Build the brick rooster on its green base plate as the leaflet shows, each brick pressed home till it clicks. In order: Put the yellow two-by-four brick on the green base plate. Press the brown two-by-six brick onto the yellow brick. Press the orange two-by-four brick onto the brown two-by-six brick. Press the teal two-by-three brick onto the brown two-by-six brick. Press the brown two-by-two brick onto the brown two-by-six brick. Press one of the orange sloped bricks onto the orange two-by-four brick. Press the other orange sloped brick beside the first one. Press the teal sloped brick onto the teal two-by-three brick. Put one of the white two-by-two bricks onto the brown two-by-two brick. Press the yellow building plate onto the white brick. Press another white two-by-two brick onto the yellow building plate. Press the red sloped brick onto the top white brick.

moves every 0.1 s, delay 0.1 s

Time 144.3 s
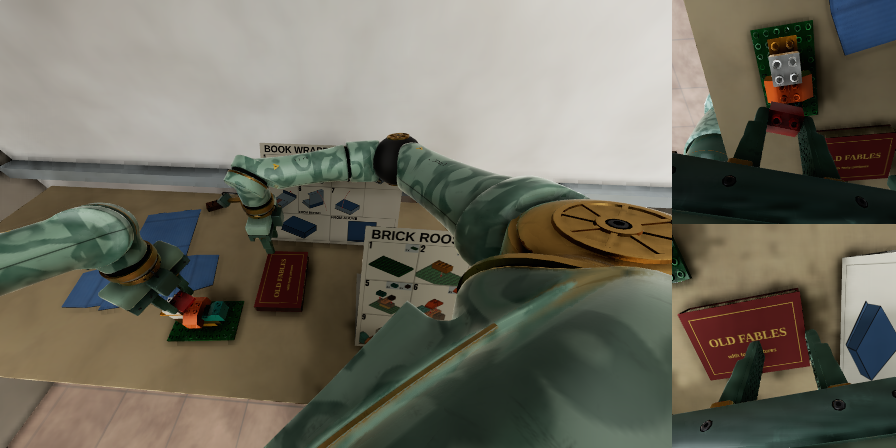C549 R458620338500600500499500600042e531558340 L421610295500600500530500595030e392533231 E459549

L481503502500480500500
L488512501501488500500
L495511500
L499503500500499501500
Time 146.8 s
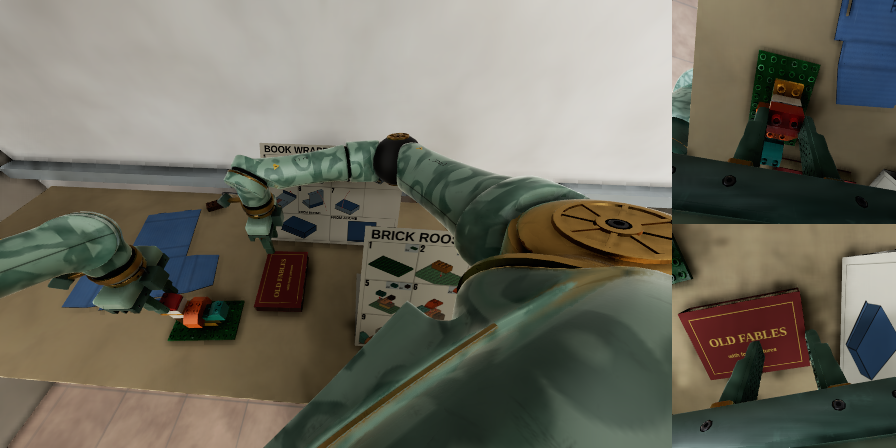C548 R458620338500600500499500600042e530558340 L412616297500600502499498600030e391536231 E459549

L500509499
hold
hold
L500505499
L500502499
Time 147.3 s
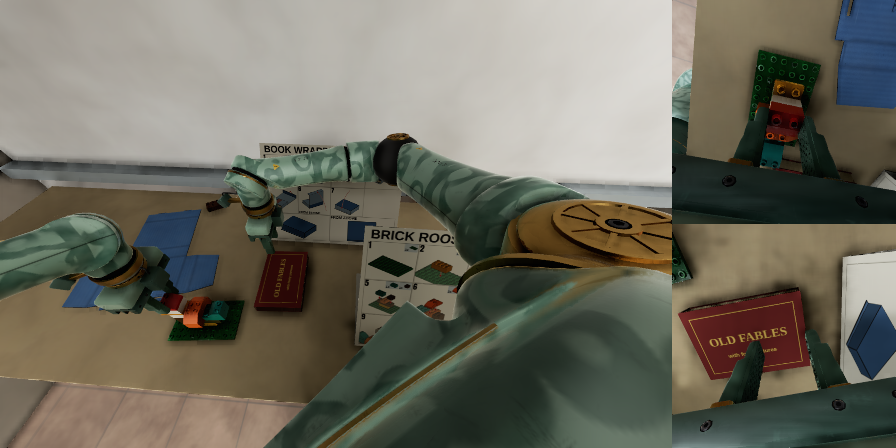C548 R458620338500600500499500600042e530558340 L412617297500600501498499600030e391536231 E459549

L500500499
L500500499500500500512
hold
L500497499
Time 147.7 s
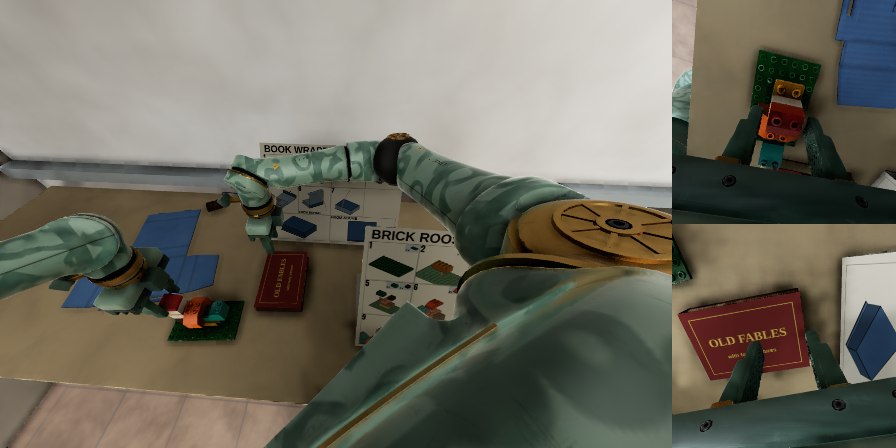C549 R458620338500600500499500600042e531558340 L412617296500600501498499600042e391536230 E459549

L502485500
L506471500
L520462500
L532458500499500500540
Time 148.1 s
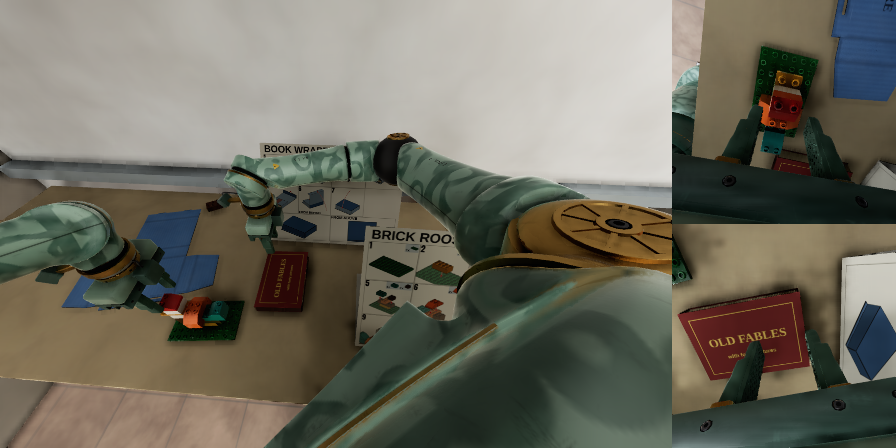C549 R459620338500600500499500600042e531558340 L414608297500600502498498600042e391532230 E459549

L533464500499500500500
L526473500
L514485500
L505495500
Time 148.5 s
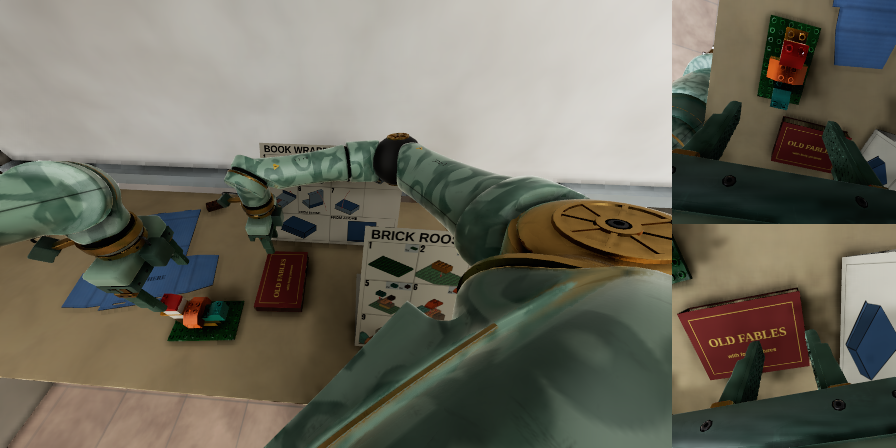C549 R458620338500600500499500600042e530558340 L426595297500600501498499600082e394521233 E459549

hold
hold
hold
hold
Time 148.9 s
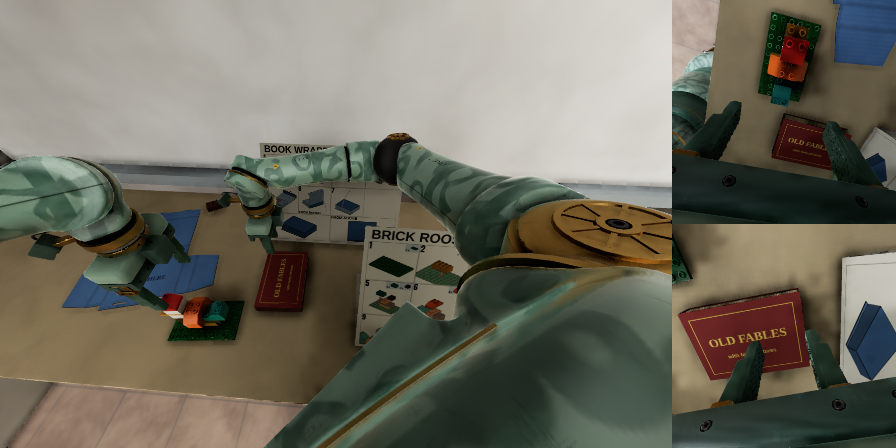C549 R458620338500600500499500600042e531558340 L427594297500600501498499600082e395520233 E459549

hold
hold
hold
hold
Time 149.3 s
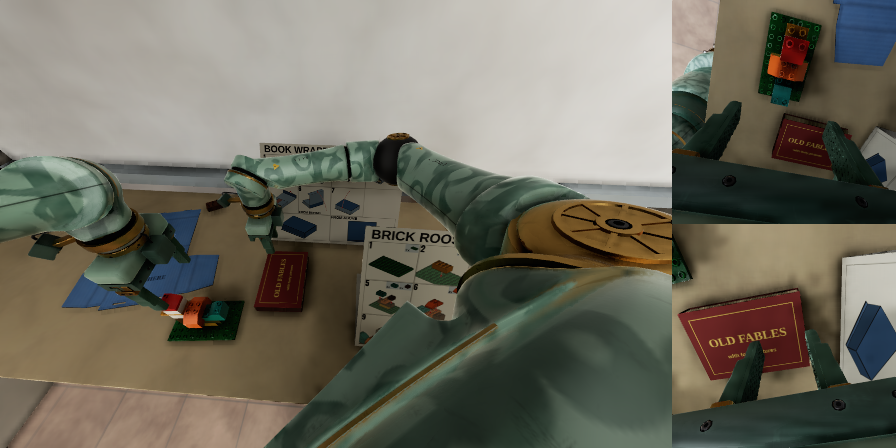C549 R458620338500600500499500600042e531558340 L427594297500600501498499600082e395520233 E459549

done
